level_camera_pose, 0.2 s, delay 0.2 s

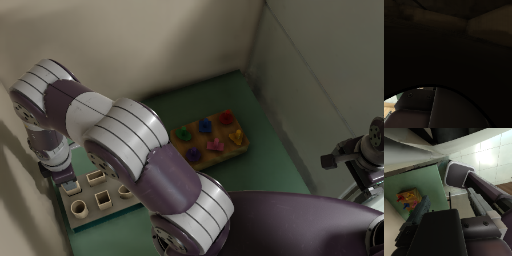R 381 861 343, 0 100 0, 35 0 -94, 94. L -266 1055 411, -1 100 0, -40 -1 92, 35. Base. Camera 1175, 5 88 47, 100 -5 0
R595715336500600500535500406094 L434764353499600500460499592035 B500500500

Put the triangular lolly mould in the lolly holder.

L434768353499600501460499592025
